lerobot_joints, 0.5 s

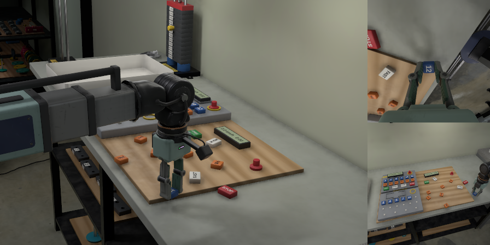R joints -6 92 70 71 0 -91 73, 650 58 45, 1 0 -100, -93 -38 -1, 26. Torso joints 617. Base. Camera 169 -889 618, 44 82 -36, 89 -46 3
{"j1.pos": -5.5, "j2.pos": 91.5, "j3.pos": 70.0, "j4.pos": 71.3, "j5.pos": 0.1, "j6.pos": -91.1, "j7.pos": 73.3, "grip.pos": 28, "t1.pos": 616.6, "forward.pos": 0.0, "left.pos": 0.0, "turn_left.pos": 0.0}

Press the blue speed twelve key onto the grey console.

{"j1.pos": -14.3, "j2.pos": 95.4, "j3.pos": 91.4, "j4.pos": 92.6, "j5.pos": 0.2, "j6.pos": -95.5, "j7.pos": 46.5, "grip.pos": 0, "t1.pos": 616.6, "forward.pos": 0.0, "left.pos": -0.2, "turn_left.pos": 0.0}
